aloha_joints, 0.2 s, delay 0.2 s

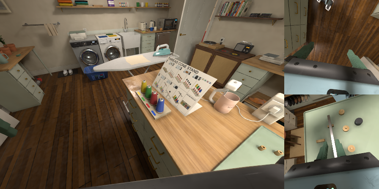R joints 97 134 -116 101 -69 93 -152, -35 -557 74, -27 60 -76, 92 38 -2, 26. L joints 133 89 -86 132 -68 111 -107, 280 396 311, 0 0 -100, -43 90 0, 110. Torso joints 477. Base. Camera 147 -8 565, 74 -7 -67, -10 -100 0
[2.317, 1.549, -1.499, 2.298, -1.193, 1.944, -1.875, 1.00, 1.695, 2.332, -2.022, 1.760, -1.207, 1.620, -2.659, 0.24, 0.477, 0.000, 0.000, 0.000]

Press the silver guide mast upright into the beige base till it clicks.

[2.317, 1.549, -1.499, 2.298, -1.193, 1.944, -1.876, 1.00, 1.742, 2.279, -2.113, 1.692, -1.204, 1.568, -2.685, 0.24, 0.477, 0.000, 0.000, 0.000]
